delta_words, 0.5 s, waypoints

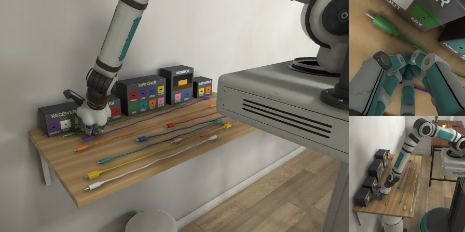R -289 395 832, -36 82 45, 90 18 40, 4, tips 0 -9 147, 11 -3 149, 8 8 149, -4 9 149, -7 -2 151. Base. Camera 1336, 0 38 93, 100 -1 0

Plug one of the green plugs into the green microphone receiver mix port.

R right 21 up 1 near 27 tipaway 0 close 4t500504497i494504496m496492495r508491494l504506497
